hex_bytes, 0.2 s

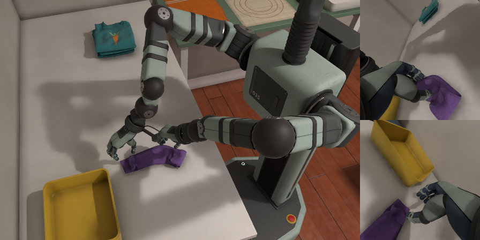R -186 920 627, 0 100 0, -91 0 -41, 44, tips 12 11 105, 17 67 105, 4 68 105, -11 68 103. L -33 926 678, -10 99 6, 82 11 -57, 31, tips 12 -18 104, 18 -62 105, 3 -61 106, -11 -61 102. Base. Camera 1001, 0 76 64, 100 0 0

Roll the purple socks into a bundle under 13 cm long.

8008008008008008007368008008008008008008008008008008008008037FA7E98008008009CD800800800800800800800800800800800800800800800
